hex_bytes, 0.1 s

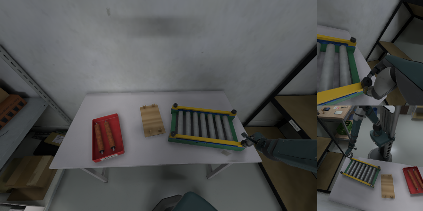R 472 641 292, -14 97 19, 80 0 60, 11, tips 9 28 123, 16 64 125, 7 45 62. Base. Head 48 49. Camera 742, 0 75 66, 100 0 0

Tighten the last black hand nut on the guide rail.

8008008007E185385FFF980C8047FF800800800800800800800800800800800
